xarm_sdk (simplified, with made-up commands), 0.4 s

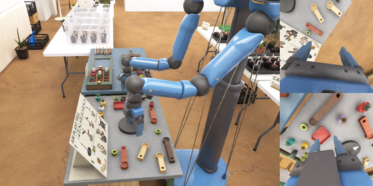R 391 -447 146, 0 0 -100, -59 80 0, 48. L 630 109 313, 0 0 -100, 0 100 0, 94. Base. Camera 1001 796 989, -42 -73 -53, -87 49 2
right.set_servo_cartesian([390.6, -446.9, 146.1, 179.9, 0.1, -143.5])
right.set_gripper_position(432)
left.set_servo_cartesian([629.7, 108.6, 313.1, -180.0, 0.0, -180.0])
left.set_gripper_position(850)
base.move(0.0, 0.0, 0.0)

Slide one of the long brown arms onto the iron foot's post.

right.set_servo_cartesian([353.8, -474.5, 114.8, 179.7, 0.1, -175.7])
left.set_servo_cartesian([629.7, 108.7, 313.1, -180.0, 0.0, -180.0])
base.move(0.0, -0.1, 0.0)
